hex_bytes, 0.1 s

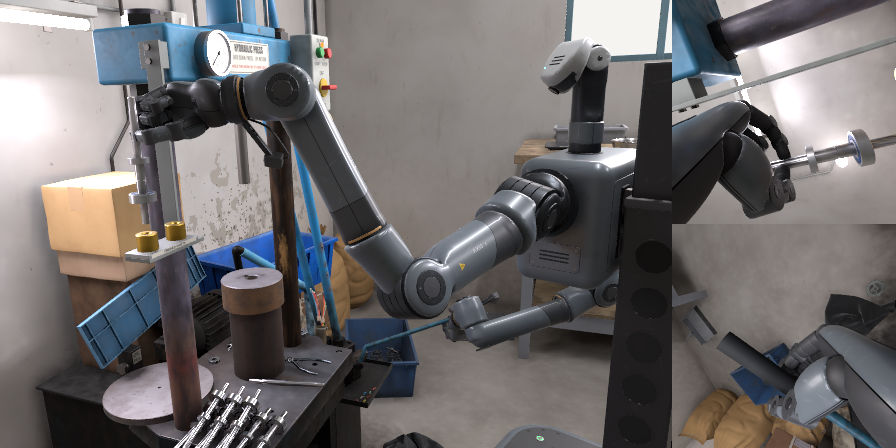R 322 655 1467, -18 0 98, 20 98 4, 17, tips 17 30 124, 25 63 125, 6 64 125, -14 64 121. L -280 52 739, -81 31 -50, 58 22 -79, 0, tips 16 -35 108, 25 -55 109, 6 -46 63, -14 -43 57. Base. Camera 1168, -1 24 97, 100 4 0

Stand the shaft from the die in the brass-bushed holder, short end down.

800800800800800800D2780080080080080080080080080080080080081980680A800800800FFF800800800800800800800800800800800800800800800
